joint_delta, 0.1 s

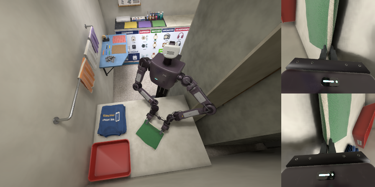R joints 30 4 -88 82 54 -70 -53, 483 84 24, 72 -2 -70, 70 -2 72, 5. L joints 53 69 -104 112 10 -42 -3, 489 269 25, 72 -1 -69, -69 2 -72, 10. Torso joints 770. Base. Camera 778 226 1212, -42 -31 -85, -57 82 -2

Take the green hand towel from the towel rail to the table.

R501499502504499491497520 L506505508506469499518517 B500500500
